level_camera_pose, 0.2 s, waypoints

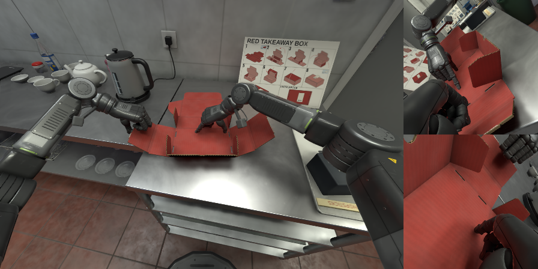R 38 464 457, 1 98 18, -100 1 1, 75, tips 15 -14 121, 15 108 123, 6 44 74, -10 40 66, -21 39 60. L -217 417 403, 21 98 6, -98 21 2, 8, tips 16 -16 107, 20 -35 72, 6 -44 74, -10 -40 66, -22 -39 60. Base. Head 0 38. Camera 1276, 0 73 69, 100 0 0
R510616364501598518400501501075t500500500i500500500m500500500r500500500l500500500 L446604351521598506402521502008t500500500i500500500m500500500r500500500l500500500 B500500500 E500500

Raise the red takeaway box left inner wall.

R510620364500599517400500501060t504506501i502503498r500500499l500500499 L452595351521598506402521502008t500500499i500499500
